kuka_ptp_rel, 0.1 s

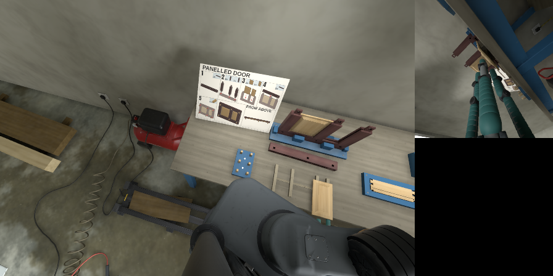R joints 62 67 119 68 3 96 -123, 258 -228 862, 94 32 -7, -6 -3 -100, 30. Torso joints 909. Base. Camera -12 202 1720, 33 23 -91, 57 -82 0

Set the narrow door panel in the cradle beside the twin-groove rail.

PTP_REL {A1 2.74, A2 -3.61, A3 3.80, A4 -5.84, A5 -1.16, A6 3.90, A7 -0.65}
